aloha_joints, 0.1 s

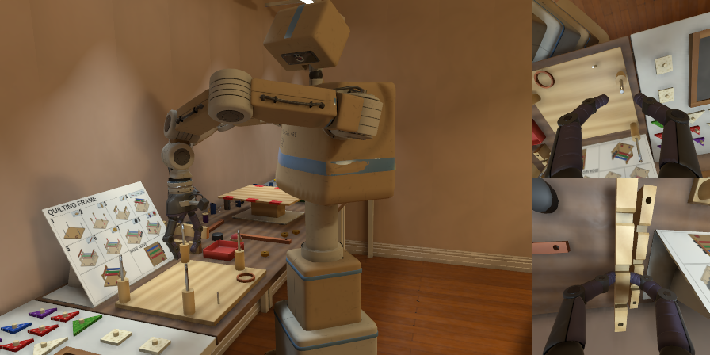R joints 88 58 -116 80 -53 8 61, 411 -447 86, 11 14 -98, 59 79 18, 13, tips 0 -14 145, 0 16 145. L joints 103 6 -116 82 -70 16 27, 419 130 181, -1 4 -100, 76 65 1, 37, tips 0 27 146, 0 -27 146. Torso joints 586. Base. Camera 480 1178 548, -25 -95 -18, -97 26 -3
[1.798, 0.099, -2.019, 1.429, -1.214, 0.276, 0.468, 0.29, 0.000, 0.027, 0.146, 0.000, -0.027, 0.146, 1.541, 1.018, -2.032, 1.402, -0.923, 0.142, 1.063, 0.10, 0.000, -0.014, 0.145, 0.000, 0.016, 0.145, 0.586, 0.000, 0.000, 0.000]

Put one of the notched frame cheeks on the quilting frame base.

[1.797, 0.099, -2.020, 1.429, -1.214, 0.275, 0.467, 0.30, 0.000, 0.027, 0.146, 0.000, -0.027, 0.146, 1.676, 1.058, -1.963, 1.614, -1.098, 0.098, 1.205, 0.00, 0.000, 0.023, 0.120, 0.000, -0.034, 0.105, 0.586, 0.000, 0.000, 0.000]
